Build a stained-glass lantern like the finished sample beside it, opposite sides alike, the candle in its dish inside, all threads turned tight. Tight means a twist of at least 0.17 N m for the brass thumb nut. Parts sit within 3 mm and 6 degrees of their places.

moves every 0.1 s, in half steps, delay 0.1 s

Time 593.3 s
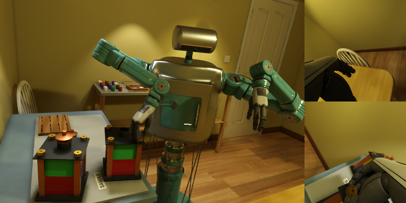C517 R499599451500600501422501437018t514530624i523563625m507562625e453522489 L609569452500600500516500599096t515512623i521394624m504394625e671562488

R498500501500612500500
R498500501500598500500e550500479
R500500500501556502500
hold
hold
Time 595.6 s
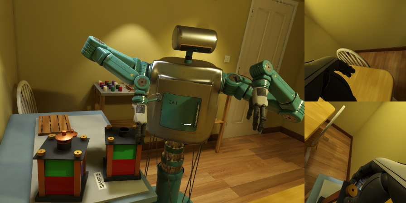C517 R499599452499600501512501401025t515526624i524566625m507566625e437521503 L609569452500600500516500599096t515512623i521394624m504394625e671562488

R500500500500416497500
R499498498500430497500
R500498497499438498500m500501500e492510506
R500498497498440501500e484540500
R499500498498434501500e481572492
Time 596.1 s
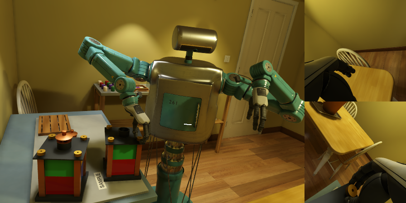C517 R499599451500600500572500431025t515526624i524566625m507567625e431522511 L609569452500600500516500599096t515512623i521394624m504394625e671562488

R498502501500426500500i500501500e487584485
R500502503500422500500e501580473
R501500502500412500500
R500498500500398500500
R500500500500390500500
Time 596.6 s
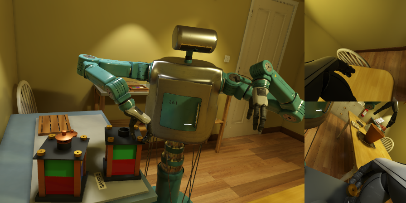C517 R499599451499600500600501496026t515526624i524567625m507567625e430541505 L609569452500600500516500599096t515512623i521394624m504394625e671562488

R502500499500388500500e565514428
R502502499500388500500
R501500502498388501500e579492435
R500500500498388501500
R499498498498388501500e577484452
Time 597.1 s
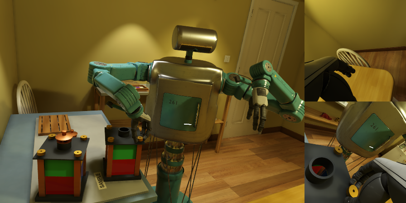C517 R499599451501600500555500584026t515526624i524567625m507567625e447545487 L609569452500600500516500599096t515512623i521394624m504394625e671562488

R499502498498388504500e573466463
R499500498498388504500e566450474
R500498500498388501500e553456482
R500500500498390501500e541458490
R499500498498426501500
